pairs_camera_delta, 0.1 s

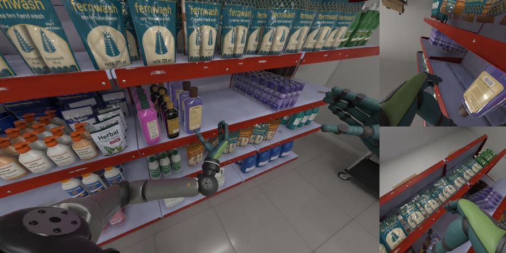R 318 -39 286, -81 -41 41, 57 -73 38, 96, tips 15 -12 123, 21 106 124, 4 106 125, -13 107 122, -28 104 102. L 83 9 553, -36 -88 30, -91 25 -34, 96, tips 15 12 123, 21 -106 124, 4 -106 125, -12 -107 122, -28 -104 102. Camera 465, 0 -79 -61

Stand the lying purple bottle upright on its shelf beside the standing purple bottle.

R: position x=+0 y=+0 z=+0 | L: position x=+0 y=+0 z=+1 thumb thumb_x=+0 thumb_y=+0 thumb_z=+0 index index_x=+0 index_y=+0 index_z=+0 middle middle_x=+0 middle_y=+0 middle_z=+0 little little_x=+0 little_y=+0 little_z=+0
